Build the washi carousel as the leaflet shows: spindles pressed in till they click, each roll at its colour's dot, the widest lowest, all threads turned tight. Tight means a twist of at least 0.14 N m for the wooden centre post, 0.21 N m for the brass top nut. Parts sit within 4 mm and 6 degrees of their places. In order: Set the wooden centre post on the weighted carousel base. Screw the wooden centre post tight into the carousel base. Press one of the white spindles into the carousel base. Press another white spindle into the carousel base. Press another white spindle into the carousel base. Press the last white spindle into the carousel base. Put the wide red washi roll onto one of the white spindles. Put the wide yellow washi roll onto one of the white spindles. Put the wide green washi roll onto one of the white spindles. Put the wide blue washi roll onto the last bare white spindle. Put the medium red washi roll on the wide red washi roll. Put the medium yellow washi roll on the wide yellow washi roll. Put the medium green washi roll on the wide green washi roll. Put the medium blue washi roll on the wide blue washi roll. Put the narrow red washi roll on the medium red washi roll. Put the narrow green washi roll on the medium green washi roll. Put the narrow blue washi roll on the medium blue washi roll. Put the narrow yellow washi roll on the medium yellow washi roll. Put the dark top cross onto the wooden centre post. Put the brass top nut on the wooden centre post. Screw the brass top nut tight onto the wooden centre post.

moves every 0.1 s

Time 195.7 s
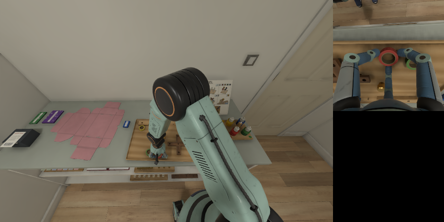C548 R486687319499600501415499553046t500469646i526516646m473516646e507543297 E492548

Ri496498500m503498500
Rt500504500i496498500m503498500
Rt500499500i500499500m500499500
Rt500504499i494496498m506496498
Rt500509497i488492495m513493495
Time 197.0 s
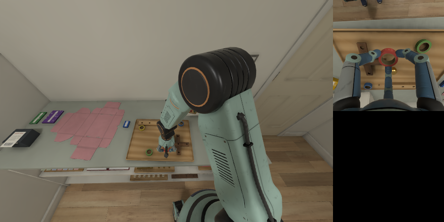C547 R501671323499600501414499552039t500472646i523514646m476514646e521530292 E492548

R549491514500497499500
R551492514500497499500
R551493514500497499500
R550494514500496499500
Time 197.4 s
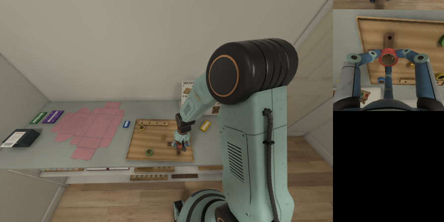C548 R523667330499600501412499547039t500472646i523514646m476514646e534527293 E492548

R551494514500496499500
R550493514500496499500
R550493515500496499500
R551493515500496499500
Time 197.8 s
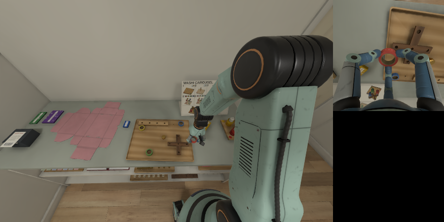C548 R546664336499600500409499542039t500472646i523514646m476514646e546526293 E492548

R550494514500496499500
R550494514500496499500
R551494515501496499500
R551493515501496499500
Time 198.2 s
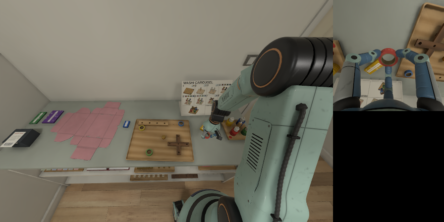C548 R568661342499600501407499536039t500472646i523514646m476514646e557526294 E492548

R551493515500496499500
R550494514500496499500
R550494514500496499500
R551494515500497499500
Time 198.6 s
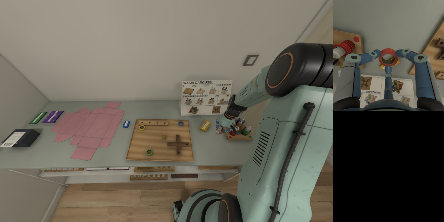C548 R591658348499600501405499530039t500472646i523514646m476514646e567529296 E492548

R550493515500497499500
R549494514500497499500
R550495514500497499500
R549497514500497499500
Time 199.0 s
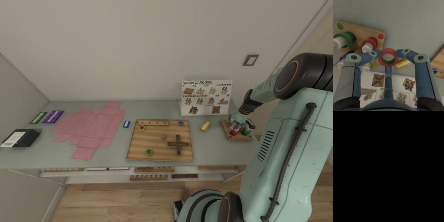C548 R613655354500600500403500526039t500472646i523514646m476514646e578535298 E492548

R544500512
R534505509501499500500
R521510506
R511510504
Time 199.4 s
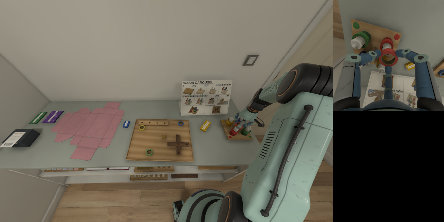C548 R626658358499600501403499524039t500472646i523514646m476514646e586542301 E492548

R503505502500500499500
hold
R500499500
hold
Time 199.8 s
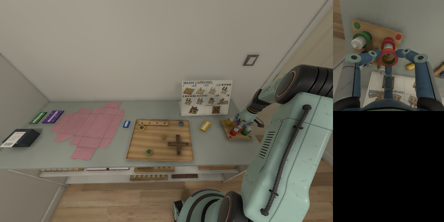C548 R626659358500600501403500524039t500472646i523514646m476514646e587543302 E492548

R500505500
R500514499501500499500
R500520499
R500522500
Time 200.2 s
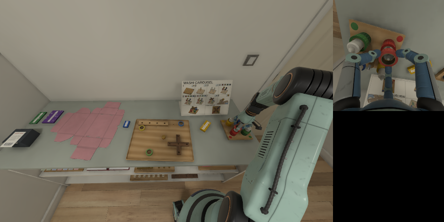C547 R626665358501600501403500524039t500472646i523514646m476514646e588545303 E492548

R500518501
R500512500
R499506500
hold
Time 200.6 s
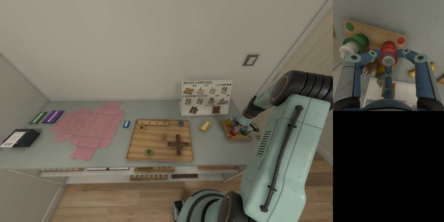C548 R626670358501600501403500524039t500472646i523514646m476514646e589548305 E492548

R500501500
hold
hold
R500499500t500506498i493495497m508496497
R500498500t500499500i499500500m501500500
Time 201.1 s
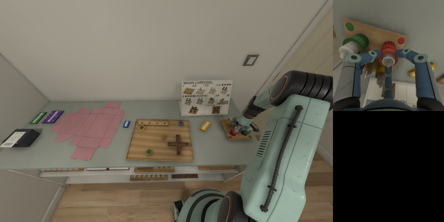C548 R626670358501600501403500524040t500472646i523514646m476514646e589548305 E492548

R500496500t500498500i502501500m498501500
R500492500t500496500i503502500m496502500
R500482500t500493500i507504500m494503500
R498473499m495503500
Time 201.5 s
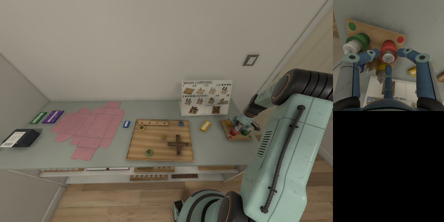C548 R626665358501600502403500524048t500467646i527516646m472516646e588546304 E492548

R485470496
R469471493
R457484490
R451496489
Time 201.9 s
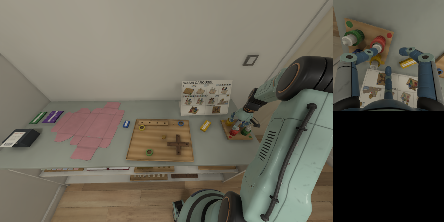C547 R614655356501600502403501524057t500464646i531518646m469518646e580535298 E492548

R448503489
R449505489
R449506488
R448507488t500500501
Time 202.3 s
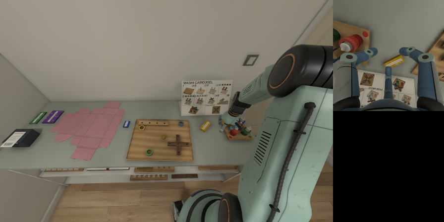C548 R592657350501600502403501524057t500464646i532518646m468518646e568530296 E492548

R448507488
R449506488
R448506488
R449506489
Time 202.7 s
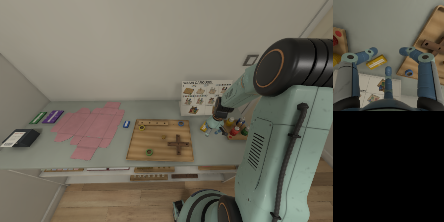C548 R569660345501600502403501524057t500463647i532518646m468518646e558527294 E492548

R448507488
R449507488
R449507488
R449507488
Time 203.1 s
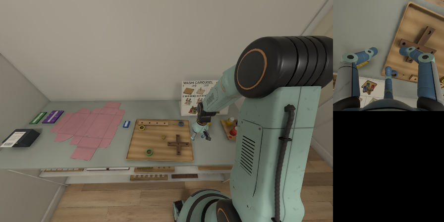C548 R546663340501600502403501524057t500463647i532518646m468518646e547526294 E492548

R448507489499501502500
R448506489
R448507488500500501500
R449507488
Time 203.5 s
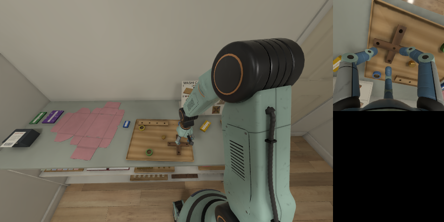C548 R523666335500600501403500525057t500464647i532518646m468518646e535527294 E492548

R449507489
R449507489
R450507489
R450506489
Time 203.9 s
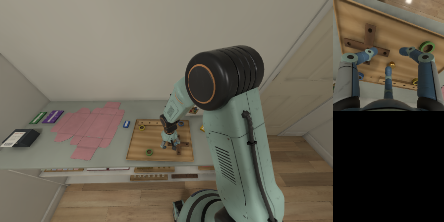C548 R500669330500600501403500525057t500464647i532518646m468518646e523530293 E492548

R448507489
R448508489
R453510490
R460511491
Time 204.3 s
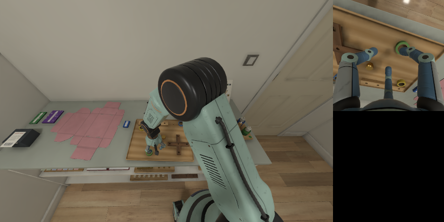C548 R478672325500600501403500525057t500464647i532518646m468518646e510536291 E492548

R472512494
R483512496
R492507498
R498502500
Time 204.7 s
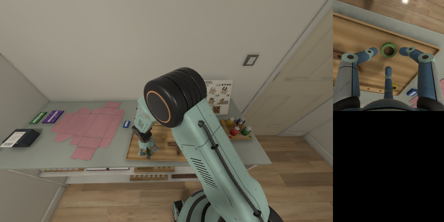C548 R469677322500600501403500525057t500464647i532518646m469518646e503540292 E492548

hold
hold
R500502500500505500500
R500505500499508500500
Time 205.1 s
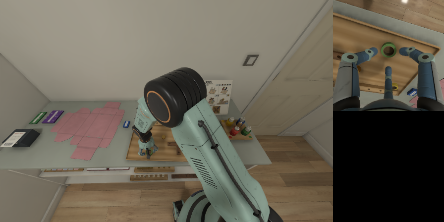C548 R469677323500600501404499528057t500464647i532518646m469518646e503540292 E492548

R500509500
R500513500500502500500
R500515500
R499514500
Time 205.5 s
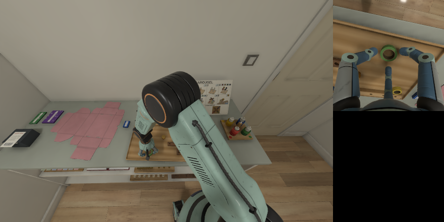C548 R469682323500600500405500532057t500464647i532518646m469518646e501544294 E492548

R500513500
R500511500
R500506500
R500502500
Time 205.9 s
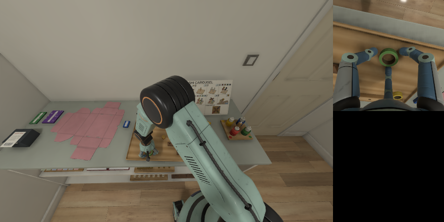C548 R469687323500600500405500532057t500464647i532518646m469518646e500547296 E492548

hold
hold
Rt500506500i496498501m504498501
hold
Rt500506499i496498500m504498500
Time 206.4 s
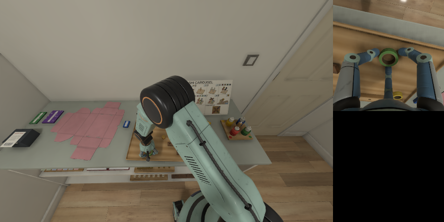C548 R469687323500600500405499532049t500469647i529517647m471516647e500547296 E492548

Rt500506500i495497500m505497500
Rt500505500i495497500m505497500
Rt500505500i495497500
Rt500503499i496498499m503498499
Rt500507497i490494496m510494496
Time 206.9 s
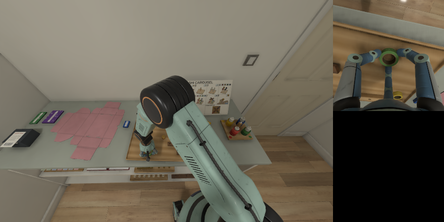C548 R469687323500600500405499532042t500473647i526515647m474515647e500547296 E492548

Rt500512495i484491493m516491493
Rt500513495i483490492m517490492
R500494500t500513495
R500484500
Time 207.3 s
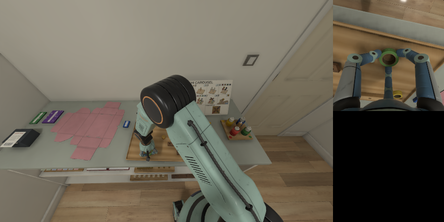C548 R469685323500600500405499532039t500474646i525514646m476514646e500547295 E492548

R507474501
R519467504
R534469507500501500500
R544479509500502500500
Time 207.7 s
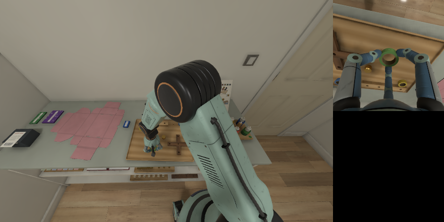C547 R480672325499600501406499533039t500474646i525514646m476514646e509536292 E492548

R549488510500503500500
R552492510499503499500
R552493510499503499500
R552494511500504499500
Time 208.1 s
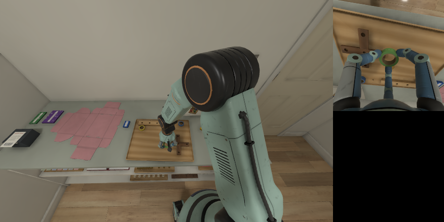C548 R502668329499600500407499538039t500474646i525514646m476514646e523530293 E492548

R552494511500504499500
R551494510500504499500
R552494510500504499500
R552495510500504499500
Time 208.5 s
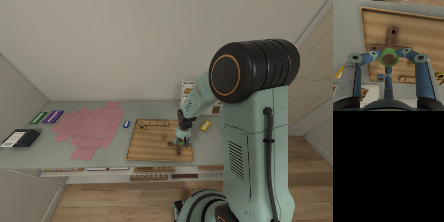C548 R525666334499600500410499543039t500474646i525514646m476514646e535527294 E492548

R551495511500504499500
R552494511500504499500
R552494511500504499500
R552494511500505499500
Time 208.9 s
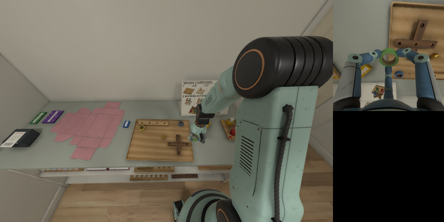C548 R548663339499600500413499549039t500474646i525514646m476514646e547526294 E492548

R552495511500505499500
R551495511500505499500
R551495511500505499500
R552494511500504499500
